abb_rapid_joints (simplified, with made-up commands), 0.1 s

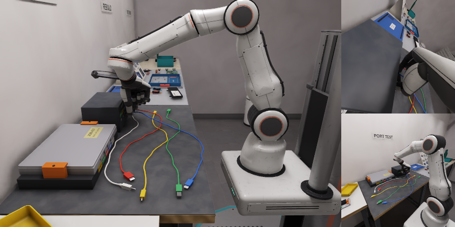R joints 9 14 101 -66 86 81, 555 -223 40, -4 -3 -100, -17 -98 3, 0, tips 25 52 154, 26 83 156, 9 64 89, -15 61 80, -31 59 73. Torso joints 314. Base. Camera 411 783 417, -2 -94 -35, -100 2 0
MoveAbsJ [9.2,14.1,101.1,-66.2,86.0,80.8], v10, fine, tool0;
g_MoveTo 0.0;
Set_thumb [24.7,52.0,154.0];
Set_index [25.5,82.8,156.0];
Set_middle [9.0,63.8,89.4];
Set_ring [-14.7,60.9,79.7];
Set_little [-31.0,59.1,72.7];
Set_torso [313.7];
Set_base [0.0,0.0,0.0];

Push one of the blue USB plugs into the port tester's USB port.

MoveAbsJ [9.3,14.3,101.0,-66.2,85.9,80.8], v20, fine, tool0;
Set_thumb [27.8,73.2,142.8];
Set_index [29.9,62.2,144.4];
Set_middle [9.1,63.3,89.6];
Set_ring [-15.0,61.3,79.0];
Set_little [-30.2,58.8,73.3];
Set_base [0.1,0.1,0.0];
